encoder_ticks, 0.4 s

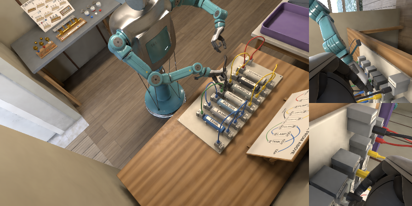R joints 52 -2 -76 66 -14 -38 -6, 594 105 88, 87 -18 -46, 18 98 -3, 4, tips 15 33 124, 16 60 125, 7 45 63. L joints -6 57 4 120 94 -49 -106, 437 282 169, 77 -13 -63, 17 99 0, 17, tips 15 -24 124, 15 -70 126, 6 -44 74. Torso joints 361. Base. Camera 870 -546 1147, -45 21 -87, 70 69 -20
2642,2030,1181,2803,1887,1612,1985,4,15,33,124,16,60,125,7,45,63,1984,2701,2089,3409,3120,1495,838,17,15,-24,124,15,-70,126,6,-44,74,361,0,0,2048

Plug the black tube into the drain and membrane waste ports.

2706,2043,1170,2825,2078,1579,1947,7,15,32,124,16,61,125,7,44,63,1984,2701,2089,3408,3120,1495,838,18,15,-24,124,15,-69,125,6,-43,73,361,0,0,2048
